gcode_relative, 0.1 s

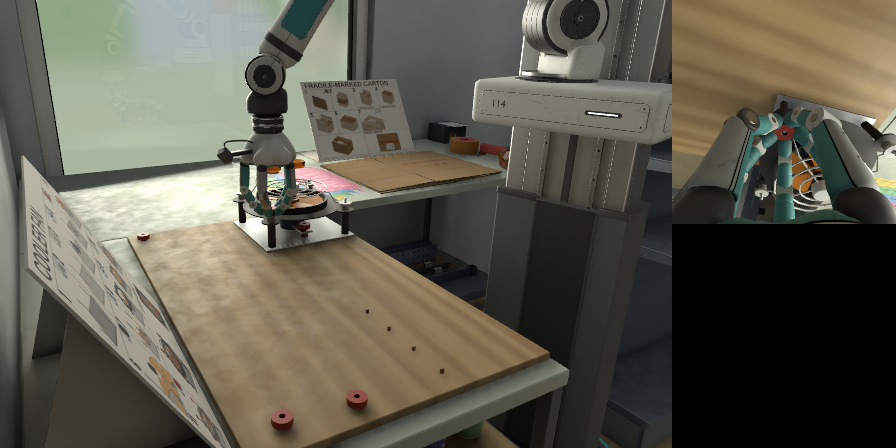R 461 -356 924, 0 0 -100, -81 -59 0, 18, tips 0 -16 146, 15 -8 146, 12 13 146, -10 15 146, -16 -3 146. Base. Camera 1072 445 1243, -66 -67 -33, -71 70 1

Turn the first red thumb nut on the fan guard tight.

G91 G1 X0.8 Y-0.5 Z0.2 A0.0 B0.0 C-2.7 S3.2
M100 (thumb) 0.0 2.0 -1.6
M100 (index) -2.0 1.5 -1.8
M100 (middle) -1.6 -1.2 -2.0
M100 (ring) 0.5 -2.7 -2.0
M100 (little) 2.9 -0.7 -1.8
